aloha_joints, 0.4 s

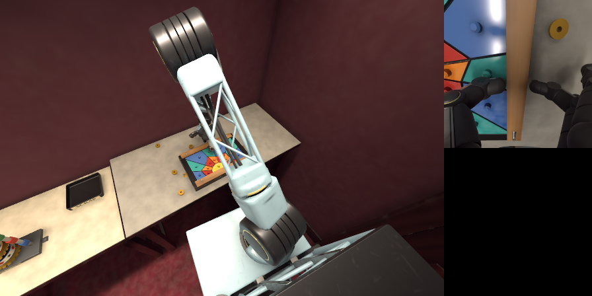R joints -17 41 -22 115 34 29 -37, 657 -9 892, 3 2 -100, 99 12 3, 38, tips 0 -32 158, 30 111 168, 0 29 161, -30 111 168. Torso joints 561. Base. Head -24 52. Camera 9 173 1705, 57 -25 -79, -40 -92 0
[-0.290, 0.717, -0.387, 2.007, 0.586, 0.499, -0.646, 0.25, 0.000, -0.032, 0.158, 0.030, 0.111, 0.168, 0.000, 0.029, 0.161, -0.030, 0.111, 0.168, 0.561, 0.000, 0.000, 0.000, -0.412, 0.905]

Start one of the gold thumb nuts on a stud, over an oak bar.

[-0.292, 0.714, -0.390, 2.007, 0.584, 0.501, -0.644, 0.26, 0.000, -0.033, 0.158, 0.030, 0.124, 0.157, 0.000, 0.030, 0.160, -0.030, 0.124, 0.158, 0.561, 0.000, 0.000, 0.000, -0.413, 0.905]
